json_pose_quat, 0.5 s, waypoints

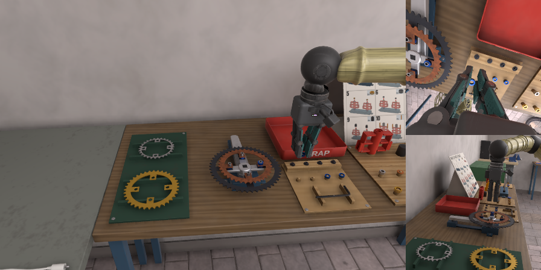R 655 -183 107, 1 1 -100, -18 -98 -1, 14. Camera 119 229 558, 81 -20 -55, -25 -97 -2
{"arm": {"position": [0.655, -0.183, 0.107], "rotation": [0.004, -0.996, 0.092, -0.005], "gripper": 0.014}}

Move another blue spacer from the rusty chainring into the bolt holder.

{"arm": {"position": [0.636, -0.221, 0.054], "rotation": [0.001, -0.996, 0.092, 0.000], "gripper": 0.000}}
